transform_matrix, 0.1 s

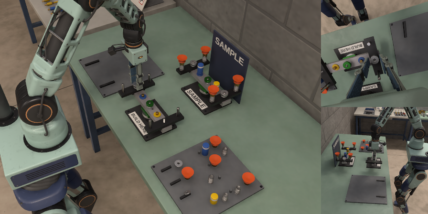R 409 183 973, 0 0 -100, -7 100 0, 37. Base. Camera 32 -833 1935, 30 63 -72, 90 -43 0
matrix: -0.997 -0.074 0.002 0.409 -0.074 0.997 0.000 0.183 -0.002 0.000 -1.000 0.973; gripper: 0.037
base: 0.000 0.000 0.000

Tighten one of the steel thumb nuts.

matrix: -0.994 -0.109 0.002 0.409 -0.109 0.994 0.000 0.183 -0.002 0.000 -1.000 0.972
